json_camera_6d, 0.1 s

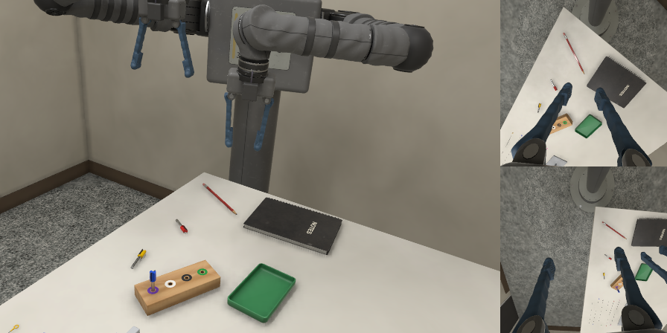R -214 -240 1018, -9 89 44, 97 18 -17, 124. L -15 -59 960, -12 86 50, 99 12 3, 49. Camera 574, 9 -89 -44
{"right": {"position": [-0.214, -0.240, 1.018], "rotation": [0.233, -0.408, 0.883, 0.968, 0.182, -0.171], "gripper": 0.124}, "left": {"position": [-0.015, -0.059, 0.960], "rotation": [0.040, -0.499, 0.865, 0.992, 0.123, 0.025], "gripper": 0.049}}

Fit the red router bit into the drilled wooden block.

{"right": {"position": [-0.214, -0.240, 1.018], "rotation": [0.233, -0.408, 0.883, 0.968, 0.181, -0.172], "gripper": 0.124}, "left": {"position": [-0.063, -0.014, 0.959], "rotation": [-0.051, -0.531, 0.846, 0.989, 0.093, 0.118], "gripper": 0.036}}
